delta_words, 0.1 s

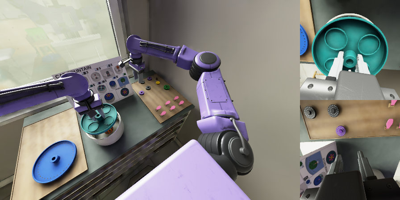R -76 415 527, 0 100 0, 66 0 -75, 38. L -259 437 261, 0 100 0, 89 0 46, 31. Base. Head -32 50. Camera 612, 0 77 64, 100 0 0

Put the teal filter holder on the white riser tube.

R right 0 L down 17 near 1 close 10 B500500500 E500500
